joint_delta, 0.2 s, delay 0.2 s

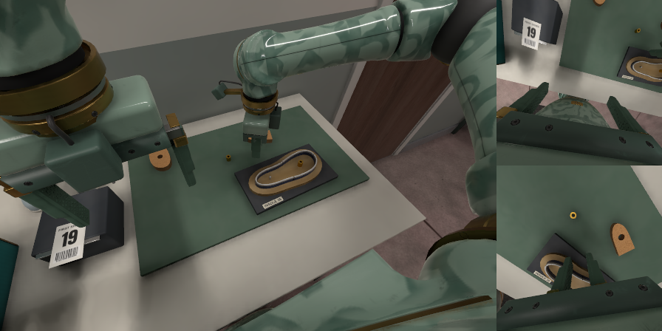R joints 111 46 -108 113 122 -94 38, 459 -204 78, 0 0 -100, 82 -57 0, 26. L joints 133 19 -92 119 153 -100 128, 323 28 242, 0 0 -100, 0 -100 0, 110. Torso joints 285. Camera 155 -33 453, 55 -27 -79, -44 -90 0

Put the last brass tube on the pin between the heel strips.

R481365481369498555704500 L500500500500500501500500
